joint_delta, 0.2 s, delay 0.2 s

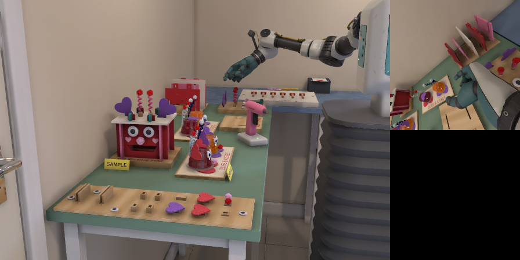R joints 23 69 64 109 -68 35, 487 -565 183, 30 87 -40, 79 -46 -41, 33, tips 15 14 124, 15 80 126, 7 44 74, -9 40 66, -21 39 59. Torso joints 360. Base. Camera 293 1202 434, 19 -95 -27, -98 -20 0

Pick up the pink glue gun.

R401462591626536350500t499500500m500500499r500500500l500500500 B500500500
